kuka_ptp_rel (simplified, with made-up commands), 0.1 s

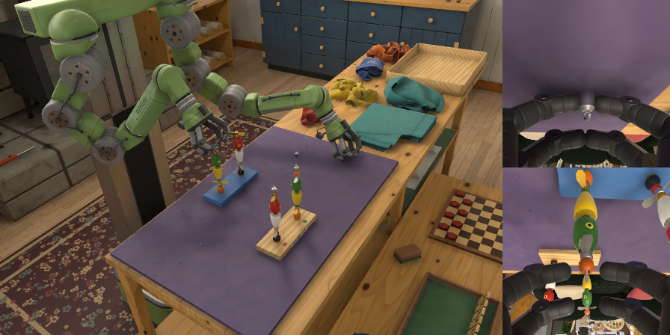R joints -37 -38 66 112 28 -133 -20, 421 -47 1005, 62 4 -78, -7 100 -1, 24, tips 18 -20 131, 18 20 131, -18 20 131, -18 -19 131. L joints 21 8 35 60 36 -78 -90, 677 367 824, 63 0 -78, 0 100 0, 10, tips 18 13 130, 18 -13 131, -18 -7 130, -18 6 130. Torso joints 663. Base. Camera 1180 -847 1679, -52 64 -57, 81 59 -7

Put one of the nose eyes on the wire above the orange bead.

R: PTP_REL {A1 -0.62, A2 -1.83, A3 2.47, A4 0.66, A5 1.24, A6 -2.48, A7 1.63}
R: GRIP(30.4)
L: PTP_REL {A1 -0.51, A2 -1.54, A3 1.71, A4 1.58, A5 0.23, A6 -1.96, A7 1.68}
L: GRIP(0.0)
